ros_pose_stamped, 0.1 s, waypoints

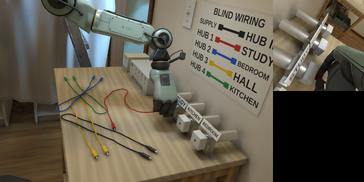R 697 -219 880, 5 25 -97, -8 -97 -25, 0, tips 20 44 127, 25 67 130, 8 54 76, -14 52 67. Base. Camera 315 -866 1315, 35 83 -44, 94 -34 11
pose: {position: {x: 0.6967, y: -0.2189, z: 0.8805}, orientation: {x: -0.991, y: 0.044, z: -0.019, w: 0.124}}
gripper: {position: 0.0000}
thumb: {thumb_x: 0.0197, thumb_y: 0.0444, thumb_z: 0.1271}
index: {index_x: 0.0247, index_y: 0.0668, index_z: 0.1304}
middle: {middle_x: 0.0082, middle_y: 0.0543, middle_z: 0.0761}
ring: {ring_x: -0.0139, ring_y: 0.0520, ring_z: 0.0672}
base: {forward: 0.0000, left: 0.0000, turn_left: 0.000}

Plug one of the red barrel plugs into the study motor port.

pose: {position: {x: 0.6978, y: -0.2185, z: 0.8815}, orientation: {x: -0.991, y: 0.039, z: -0.021, w: 0.124}}
gripper: {position: 0.0008}
thumb: {thumb_x: 0.0255, thumb_y: 0.0629, thumb_z: 0.1176}
index: {index_x: 0.0288, index_y: 0.0475, index_z: 0.1173}
middle: {middle_x: 0.0082, middle_y: 0.0539, middle_z: 0.0763}
ring: {ring_x: -0.0138, ring_y: 0.0520, ring_z: 0.0671}
base: {forward: 0.0002, left: 0.0000, turn_left: 0.001}
